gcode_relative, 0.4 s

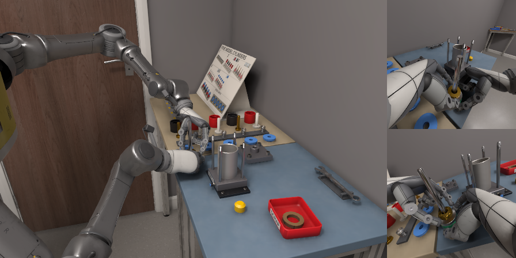R 618 51 16, 31 75 -59, 93 -38 0, 27, tips 14 20 134, 17 77 135, 7 48 68, -11 47 60. L 623 58 50, -34 -51 -79, -83 55 0, 26, tips 14 -21 134, 16 -80 136, 7 -46 77, -11 -45 67. Base. Camera 444 -740 500, 21 89 -42, 97 -24 -2

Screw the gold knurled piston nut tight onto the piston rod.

T1 G91 G1 X0.2 Y0.1 Z-0.2 A0.0 B0.0 C0.0 S11.3
T2 G91 G1 X-2.2 Y-0.3 Z0.5 A-0.2 B0.0 C10.4 S25.3
T2 M100 (middle) 0.0 0.7 1.5
T2 M100 (ring) 0.0 0.1 1.2
